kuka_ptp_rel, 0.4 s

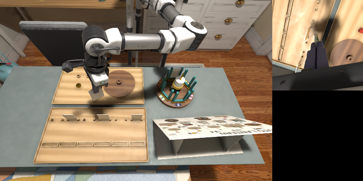R joints -41 91 77 99 90 89 -14, 783 -108 1036, 17 -17 -97, -69 -72 0, 1. Torso joints 679. Base. Camera 1018 111 1509, -50 -11 -86, -25 97 2

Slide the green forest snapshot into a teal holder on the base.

PTP_REL {A1 -14.99, A2 1.22, A3 -2.41, A4 17.77, A5 0.08, A6 3.59, A7 -30.12}
GRIP(0.2)
SET_torso({t1 -4.1})
